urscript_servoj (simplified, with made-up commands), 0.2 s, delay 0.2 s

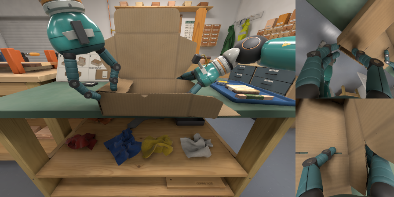R joints 57 55 -35 95 -86 53 -154, 568 -113 878, 28 73 -62, 94 -6 35, 45, tips 0 -31 145, 12 32 147, -12 31 146. L joints 75 55 -42 123 -102 98 25, 433 114 932, 15 -17 -97, 60 -76 23, 30, tips 0 26 147, 12 -22 147, -12 -20 147. Torso joints 439. Base. Head 0 24. Camera 195 0 1012, 91 0 -40, 0 -100 0
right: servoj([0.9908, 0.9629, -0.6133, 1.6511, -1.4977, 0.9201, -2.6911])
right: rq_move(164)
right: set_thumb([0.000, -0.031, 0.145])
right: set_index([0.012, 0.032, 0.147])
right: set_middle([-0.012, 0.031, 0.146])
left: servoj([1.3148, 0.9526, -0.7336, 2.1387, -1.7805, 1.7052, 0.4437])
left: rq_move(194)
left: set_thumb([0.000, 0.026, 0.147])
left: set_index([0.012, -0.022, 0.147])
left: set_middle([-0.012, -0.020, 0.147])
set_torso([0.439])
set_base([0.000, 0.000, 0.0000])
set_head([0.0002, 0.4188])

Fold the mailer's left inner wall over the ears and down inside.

right: servoj([0.9816, 0.9522, -0.6278, 1.6432, -1.5253, 0.9063, -2.6987])
right: rq_move(146)
right: set_thumb([0.000, -0.044, 0.147])
right: set_index([0.012, 0.025, 0.145])
right: set_middle([-0.012, 0.032, 0.147])
left: servoj([1.3125, 0.9438, -0.7484, 2.0993, -1.7935, 1.6968, 0.4054])
left: rq_move(241)
left: set_thumb([0.000, 0.008, 0.140])
left: set_index([0.012, -0.009, 0.143])
left: set_middle([-0.012, -0.008, 0.143])
set_torso([0.438])
set_base([0.000, 0.000, -0.0001])
set_head([-0.0001, 0.4168])
